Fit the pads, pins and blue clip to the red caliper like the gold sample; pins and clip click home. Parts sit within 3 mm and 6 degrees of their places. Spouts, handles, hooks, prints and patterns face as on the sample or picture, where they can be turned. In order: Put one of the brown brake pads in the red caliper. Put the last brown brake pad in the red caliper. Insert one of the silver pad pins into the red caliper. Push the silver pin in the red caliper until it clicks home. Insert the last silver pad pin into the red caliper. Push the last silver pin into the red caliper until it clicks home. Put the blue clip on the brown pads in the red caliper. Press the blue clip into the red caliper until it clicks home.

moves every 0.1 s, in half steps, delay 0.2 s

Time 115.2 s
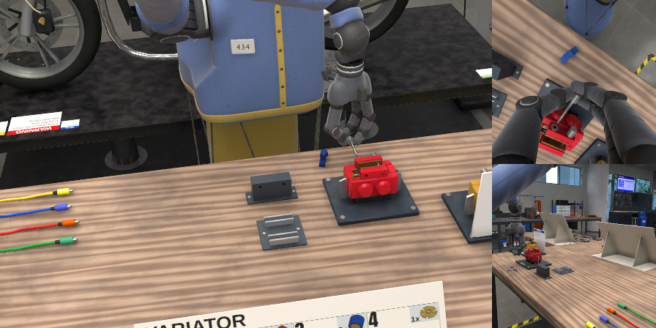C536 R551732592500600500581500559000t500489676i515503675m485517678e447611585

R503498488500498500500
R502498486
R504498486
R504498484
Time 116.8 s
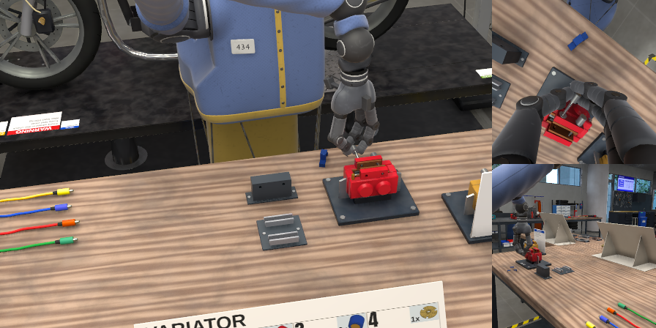C536 R552732583500600500579500561000t500488676i515503675m485517678e447612584

Rt500498500i500502500m500502500
R502498505t500497500i500504500m500503500
R499498513500502500500t500496499i500505500m500504499
R496498529500512500500t500491500i500513502m500507500e496498500
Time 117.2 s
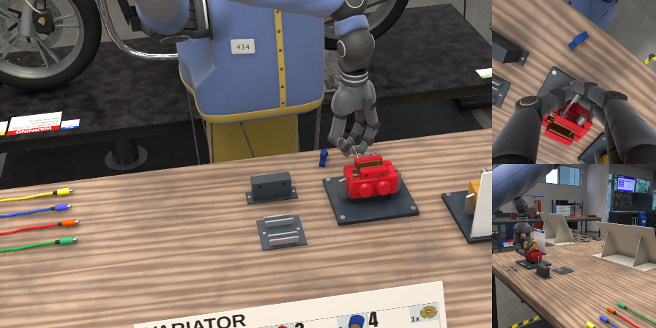C536 R552732582500600500579500561003t500486676i515504675m485520679e447613584

R493498543500522500500i500514502m500503499
R484498543500530500500i500512503m500499500
R479500530500534500500
R483500504500530500500i500503501
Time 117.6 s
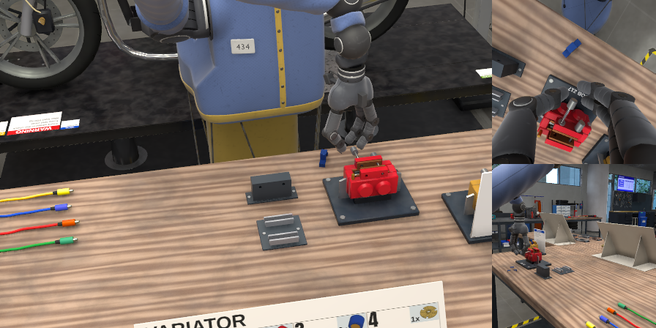C536 R550732589500600500587500549021t500478676i515518677m485524678e445612584

R494500482500524500500
R503498473499520502500i500501500
R505498474499520502500
R506496470500520500500e501504498
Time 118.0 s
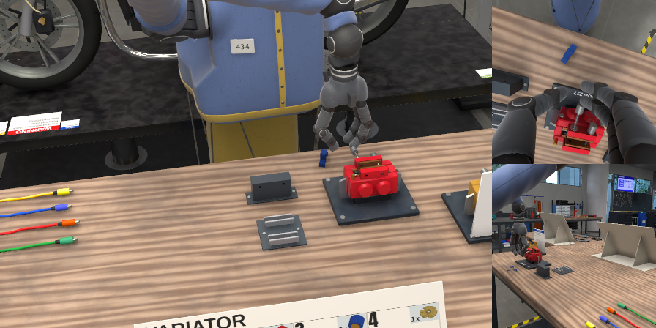C536 R547732588501600500594499533022t500477676i515521678m485523678e442614583

R506498459498522499500m500495499
R506502459497520501500m500495499
R506502461497516501500m500494499
R505500472
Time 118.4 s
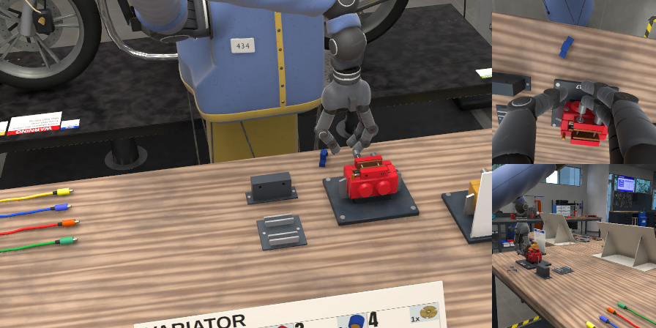C536 R548731582500600500598500520023t500477676i515521678m485524678e443615582

R502500479498506499500m500494499
hold
Rm500494499
R502500486499506502500
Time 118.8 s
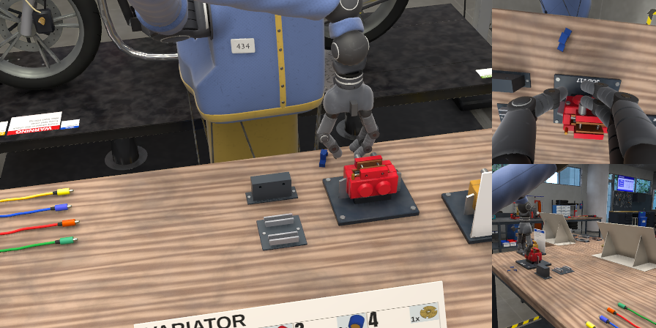C536 R549731580501600500599499517023t500477676i515521678m485524678e443616582

Rm500493499
hold
Rt500495500i500505500m500497499
R500500489t500487500i500513500m500507499
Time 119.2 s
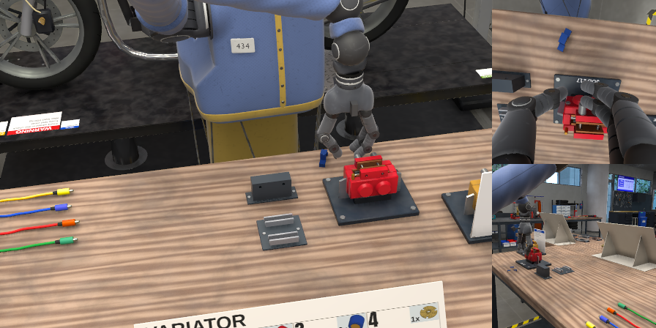C536 R549731580500600501599500517022t500477676i515521678m485523678e443616581

R498498495t500486500i500514500m500511499
R497494507m500512500
R497488523498500499500t500496500m500512500
R493480538498476499500m500511500
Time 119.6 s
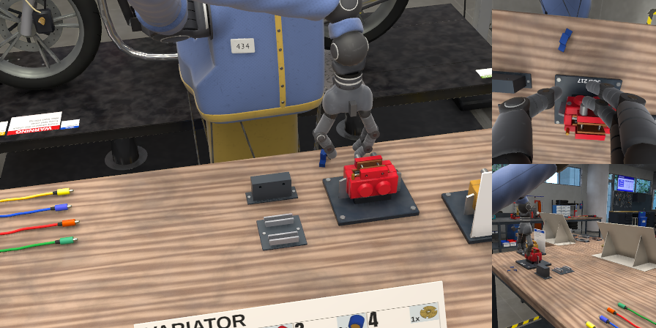C536 R548732580500600501599500516043t500465677i515533678m485528677e443616581

R484476548497450501500m500504500e484470522
R477480549499428502500m500499501e482466523
R474490546500414500500e479474519
R474500541502408501500e479480515
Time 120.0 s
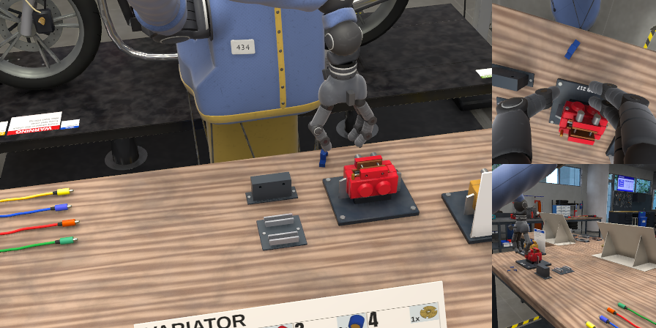C536 R546728587500600499592500539052t500463677i515536678m485539677e441612584

R475508539502410501500e481484514
R477514538502412501500m500499500e485488511
R480522537500410500500
R482530533500412500500
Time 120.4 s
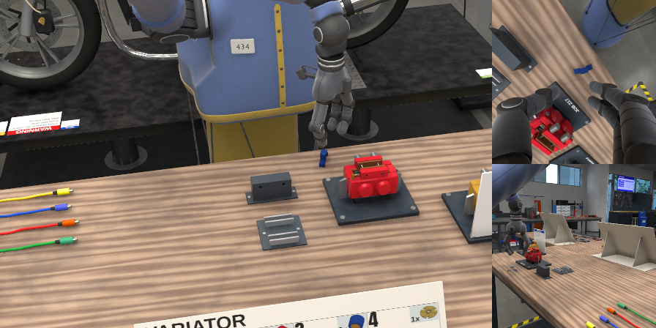C536 R540729595500600500549500587051t500463677i515536678m485536678e437607588

R484538528500418500500e500506496
R490538519500446500500
R495532513500476500500
R499520508500492500500
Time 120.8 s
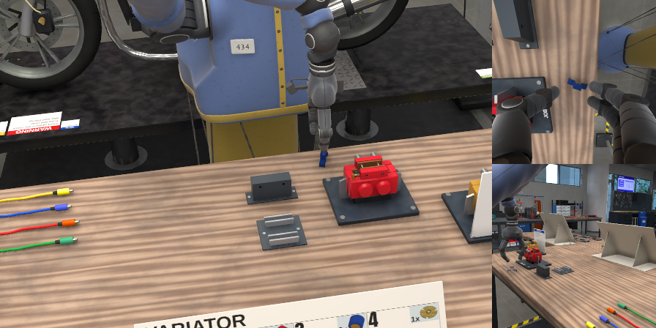C536 R536737601500600499488501599050t500463677i515536678m485536678e436606589

R500510506
R500504504
hold
hold
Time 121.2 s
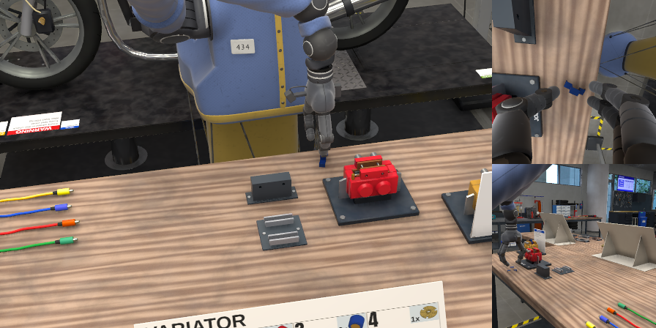C536 R535740602500600499484501599050t500463677i515536678m485536678e437608587

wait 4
R503500503t500505500i500495500m500495500
R503504503
R503510503t500505500i500495500m500495500
R505516504t500505500i500495500m500495500
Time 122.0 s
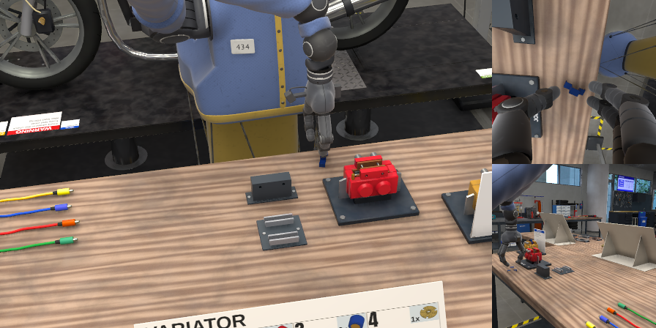C536 R535741602501600500484501599046t500465677i515534678m485534678e437608587

R505518504t500505500i500495500m500495500
R503520503500502500500t500505500i500495500m500495500
R504518502t500505500i500495500m500495500
R501516503t500505500i500495500m500495500
